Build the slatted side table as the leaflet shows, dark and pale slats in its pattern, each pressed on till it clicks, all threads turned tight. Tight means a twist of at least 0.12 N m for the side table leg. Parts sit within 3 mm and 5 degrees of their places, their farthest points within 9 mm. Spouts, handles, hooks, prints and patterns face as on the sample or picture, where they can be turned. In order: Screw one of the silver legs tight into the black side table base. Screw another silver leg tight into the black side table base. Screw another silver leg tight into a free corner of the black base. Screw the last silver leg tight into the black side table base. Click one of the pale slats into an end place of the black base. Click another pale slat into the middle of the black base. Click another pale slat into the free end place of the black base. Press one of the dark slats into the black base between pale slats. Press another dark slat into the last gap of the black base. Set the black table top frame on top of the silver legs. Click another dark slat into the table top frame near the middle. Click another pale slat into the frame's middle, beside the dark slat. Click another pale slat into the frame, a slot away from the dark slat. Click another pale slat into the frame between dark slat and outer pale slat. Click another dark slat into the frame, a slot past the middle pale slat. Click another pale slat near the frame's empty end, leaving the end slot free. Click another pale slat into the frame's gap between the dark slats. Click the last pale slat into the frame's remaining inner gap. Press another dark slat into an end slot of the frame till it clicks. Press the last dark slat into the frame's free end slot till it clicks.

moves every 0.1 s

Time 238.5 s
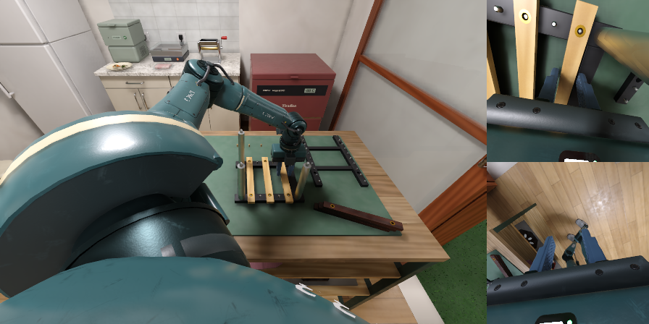C543 R626565194500600500474500403045e587522130 L537635376499600500600501499031e476541358 E557543

L500499500
L500499500
hold
hold
L500484500500500500515
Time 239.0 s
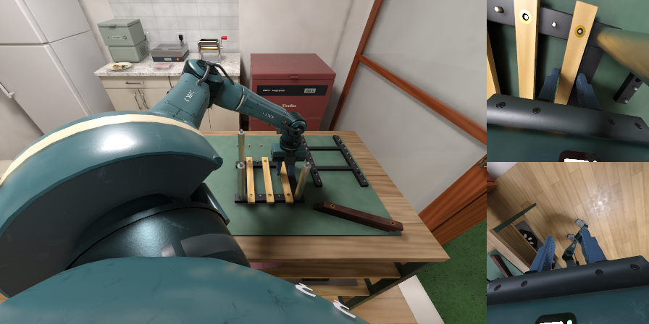C543 R626565194500600500474500403045e587522130 L537634376499600500600501499031e476541358 E557543

L501467500500501500500
L507457499500505500500
L515461496500510500500
L531475492500521500500
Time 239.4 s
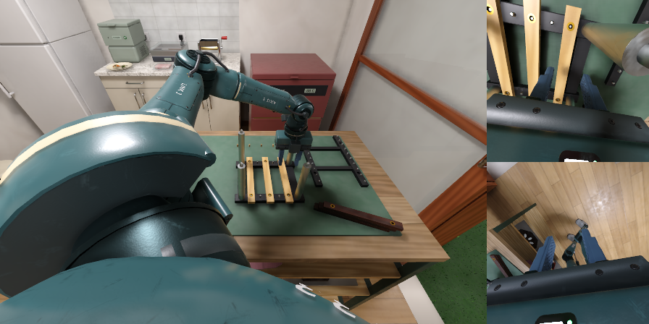C543 R626565194500600500474500403045e587522130 L539621376499600500600501494046e474536358 E557543

L545490487500532501500
L555499480500541501500e552499493
L558501474500546500500e554500489
L558500468500549500500
